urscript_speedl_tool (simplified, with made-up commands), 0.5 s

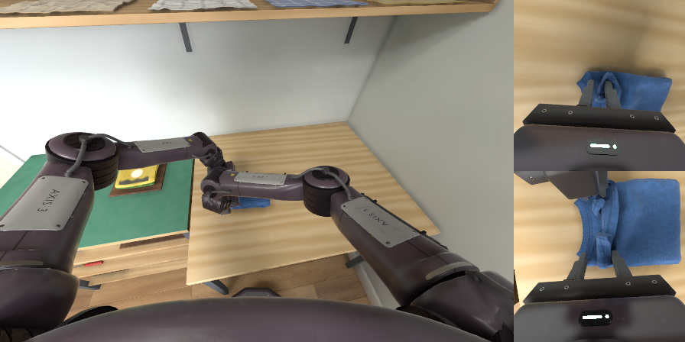R -115 653 366, 6 88 46, 98 -13 12, 46. L -131 652 487, 19 96 20, 97 -22 12, 20. Base. Head 0 50. Camera 1488, 0 77 64, 100 0 0

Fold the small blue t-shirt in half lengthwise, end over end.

right: speedl(in_tool([-0.001, -0.016, -0.002, 0.24, 0.01, 0.12]), a=5)
right: rq_move(140)
left: speedl(in_tool([-0.001, -0.012, -0.001, 0.30, 0.00, 0.06]), a=5)
left: rq_move(141)
set_base([0.000, 0.000, 0.000])
set_head([0.00, 0.00])
